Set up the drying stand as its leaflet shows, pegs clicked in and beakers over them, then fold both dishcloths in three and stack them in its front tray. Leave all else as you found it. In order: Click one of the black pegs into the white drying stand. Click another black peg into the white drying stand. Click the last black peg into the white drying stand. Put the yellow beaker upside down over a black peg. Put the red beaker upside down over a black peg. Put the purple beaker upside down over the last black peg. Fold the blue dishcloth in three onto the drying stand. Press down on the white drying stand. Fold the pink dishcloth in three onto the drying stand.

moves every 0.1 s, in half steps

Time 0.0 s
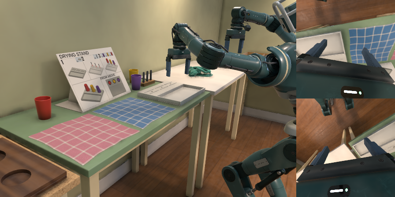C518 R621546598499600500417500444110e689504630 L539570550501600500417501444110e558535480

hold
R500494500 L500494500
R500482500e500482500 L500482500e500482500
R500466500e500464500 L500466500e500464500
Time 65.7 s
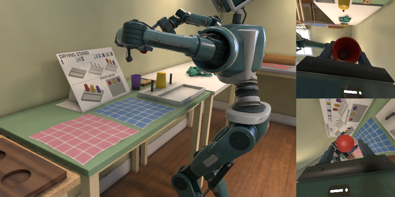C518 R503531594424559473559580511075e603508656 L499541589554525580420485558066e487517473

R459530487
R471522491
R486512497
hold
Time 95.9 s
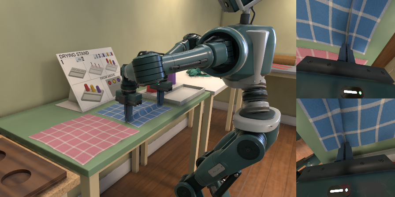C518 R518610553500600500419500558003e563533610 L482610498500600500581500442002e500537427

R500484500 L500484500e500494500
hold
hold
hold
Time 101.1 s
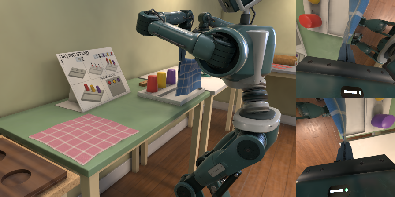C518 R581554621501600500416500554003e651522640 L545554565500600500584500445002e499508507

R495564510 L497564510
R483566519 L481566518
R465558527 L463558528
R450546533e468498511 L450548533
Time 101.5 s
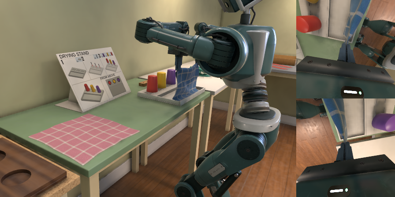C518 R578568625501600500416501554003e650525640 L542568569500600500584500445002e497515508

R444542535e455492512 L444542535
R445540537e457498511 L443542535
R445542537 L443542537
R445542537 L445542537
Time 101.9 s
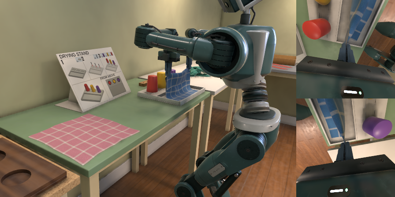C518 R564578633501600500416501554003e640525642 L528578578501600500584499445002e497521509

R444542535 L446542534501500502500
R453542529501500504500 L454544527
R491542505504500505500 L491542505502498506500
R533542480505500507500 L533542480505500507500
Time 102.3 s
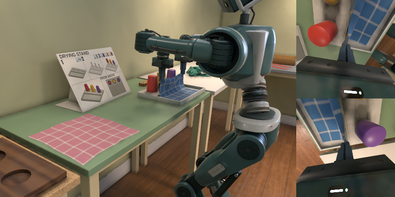C518 R559588637499600501416499554003e633527643 L523588581498600501584502446002e497526511

R554540466505500509500 L552540468507500508500
R553542464506502511500 L554542466505500509500
R550546467506502511500 L552544467505500509500
R549548470508500510500 L550548467508500510500
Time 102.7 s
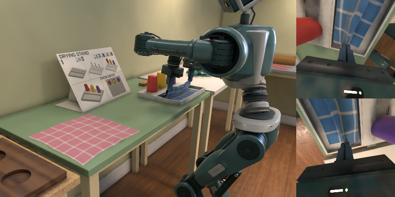C518 R570597629491599506417490555003e647531641 L534597574491599506583511446002e497529510

R548548468508500512500 L549548470508500512500
R546546469506500511500 L547546471506500511500
R539538473505500509500 L540540475505500509500
R529528481505500507521 L529530481505500507522
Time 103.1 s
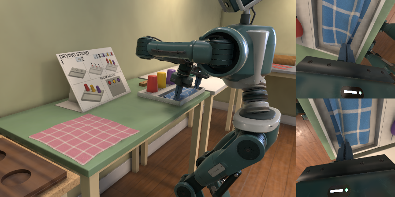C518 R579606624485598510418481554003e658533637 L543606568484598510582519446002e498533512

R516516490 L517516489
R507506495
R502500499500500500500 L501500497
R502500499 L501500497
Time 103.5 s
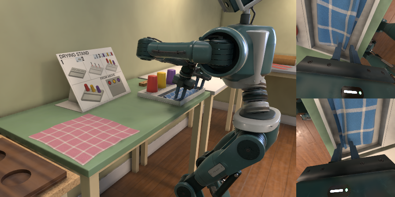C518 R581608622483598511418479554024e660533636 L545608567483598511582521447024e499534514

R504498499 L501498497
R504496499 L502496499
hold
hold
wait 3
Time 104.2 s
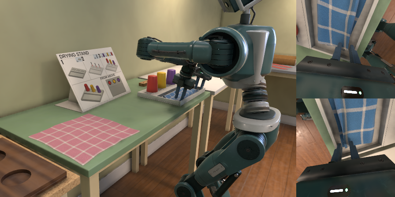C518 R581607622483598512418479554023e661533636 L545607567483598511582520446024e499534514

R504478499 L502478495
R508454499 L503452490
R509434501e514492493 L501432491e494456489
R503426503499500498500 L497424492499500498500e493448486
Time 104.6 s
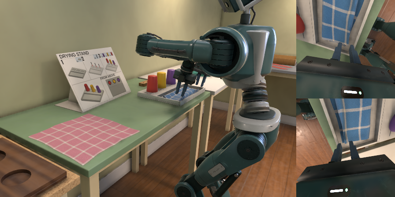C518 R583599622483598512418479554024e664532634 L546598565483598511582521446024e498528512

R491416499497500497500 L484416491497500497500e489450476
R474414488496500495503 L470414481496500495503
R453434464496502495500 L450436461496502495500
R437460442496502495503 L434462441496502495500
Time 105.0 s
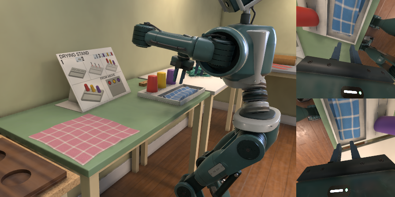C518 R578582619485599509418483554027e657529638 L539581560486599509582517446027e494519503

R428480430498502494500e371476538 L426482429496500495500
R427490426498500494500e365474527 L426490423496500495505
R428494424496500495500e367478514 L426494423497502497500
R430494423496502495505 L426494423497502497500
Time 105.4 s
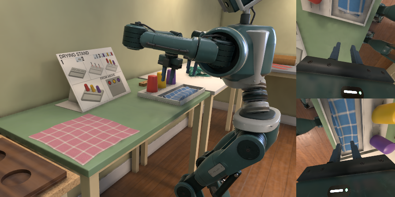C518 R564579605489599508418487555030e629524644 L525579546490599508582513445032e487519478

R428492424497502497500 L426494423494500496500
R428494424497500497503 L426496423494500496505
R429494426497500497500 L426494423497500497500
R431494425496502495500 L426494423497502497503
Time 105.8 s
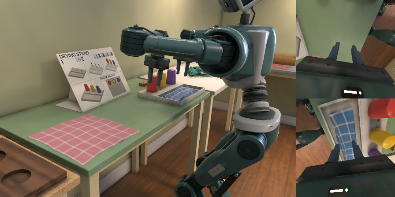C518 R549577588493600505418491556038e601522639 L509577530493600505582509444037e488522453

R430494423496502495500e398488454 L427494422494502496500e527504410
R428494424497500497505e407486448 L427494422
R429492426497500497500 L426494423497500497500
R431492425497500497500 L426494423496500495505
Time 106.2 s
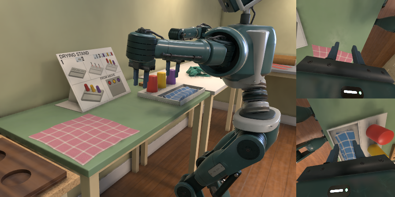C518 R533576571497600503418496557043e580520627 L494576513496600503582505443040e495524434

R432494429497500497500 L429494426494500496500
R438494435497502497503 L437494431495502498500
R452496449 L451494445
R466498463498500501500 L466496463497500499500
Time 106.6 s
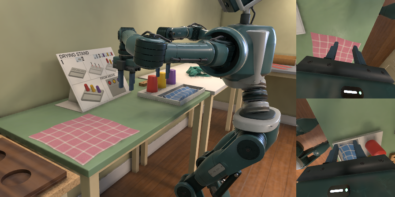C518 R520574556500600501419500558046e566520613 L479575497500600501581501442045e501526425

R481498483 L481498481
R494500496498500501500
R500500500
hold
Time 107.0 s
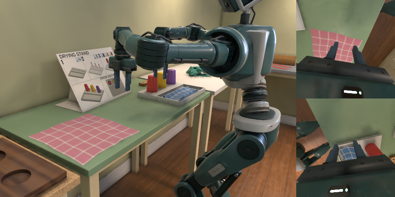C518 R516574553500600500419500558046e564520611 L476574494500600500582500442045e502526424

hold
hold
R501500502
hold
R499500503
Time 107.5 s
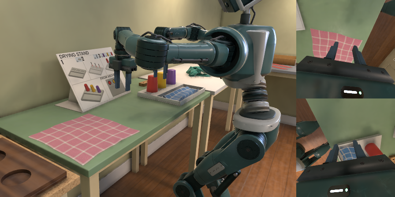C518 R516574553500600500419500558046e564520611 L476574494500600500582500442045e502526424

hold
R500500500
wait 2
B500503500
B500508500
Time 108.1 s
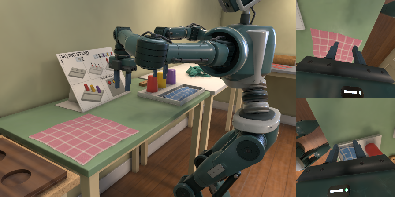C518 R516574553500600500419500558046e564520611 L476574494500600500582500442045e501526424

B500513500
B500516500
B500519500
B500523500
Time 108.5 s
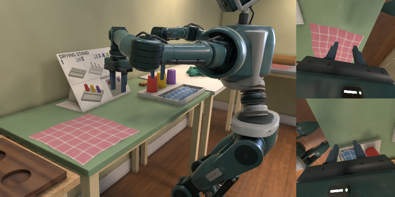C518 R513574547500600500419500558046e560520605 L472574488500600500582500442045e498526418

B500526500
B500529500
B499532500
B499534500
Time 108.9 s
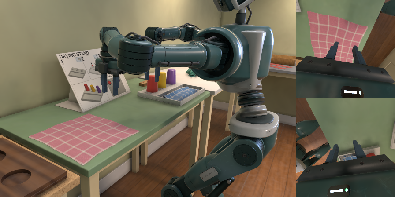C518 R506574537500600500419500558046e554520595 L465574478500600500582500442045e491526408

B500535500
B500536500
B500537500
B499538500
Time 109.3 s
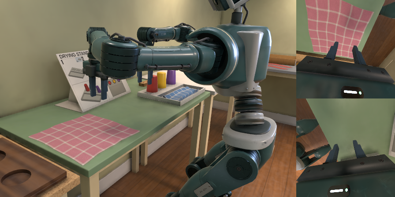C518 R496574522500600500419500558046e545520582 L456574463500600500582500442045e482526394

B499539500
B500538500
B500537500
B500535500
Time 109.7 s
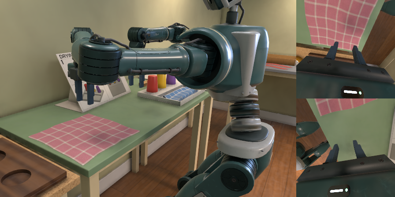C518 R487574508500600500419500558046e536520568 L447574449500600500582500442045e473526380

B500533500
B500531500
B499529499
B499527499
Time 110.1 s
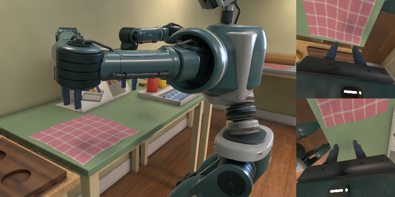C518 R480574497500600500419500558046e529520556 L439574438500600500581500442045e466526369

B500524500
B500520501
B500516500
B500512500
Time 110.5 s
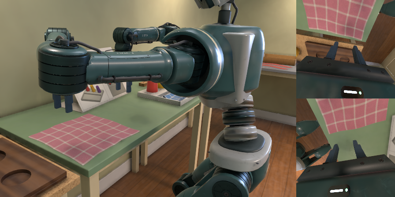C518 R475574490500600500419500558046e524520548 L435574431500600500582500442045e461526361

B500508500
hold
hold
hold
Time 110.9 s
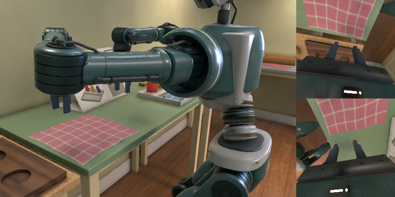C518 R475574489500600500419500558046e523520547 L434574430500600500582500442045e460526360

hold
hold
R499526496 L504526499
R497554492 L506554500
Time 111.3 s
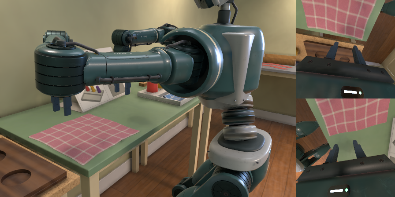C518 R475578488500600500419500558046e522521547 L435578430500600500582500442045e460526359

R494580489 L508580499
R494594489 L511596500
R495602491 L508602499
R496600495 L506600500
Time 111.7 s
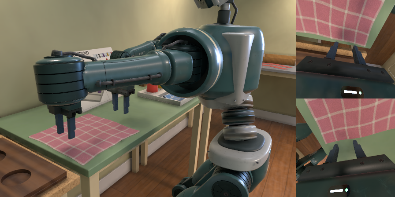C518 R473599486500600500419500558046e520531544 L437598429500600500582499442045e460531359

R499584496 L504584499
R499564498 L502564499
R500544500 L500544500
R501530502 L500530500
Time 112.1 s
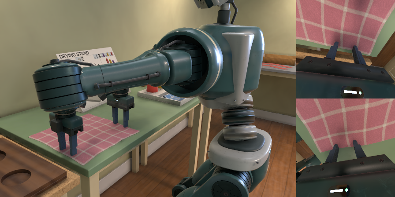C518 R473611486500600500419500558046e520539543 L437611429500600500582500442045e459535361

R500514500 L498514501
L500504500
hold
hold
R500506500500500500490 L500506500500500500490
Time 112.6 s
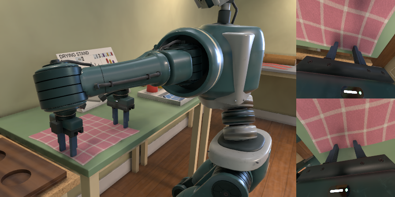C518 R473612486500600500419500558046e520540543 L437612429500600500582500442045e459535361

R500506500500500500490 L500506500500498500490
R499506498499502498490 L500506500500498500490e498492501
R500506500499502498490 L500506500500498500490e498492501
R500506500500502500490 L499506503501498502490
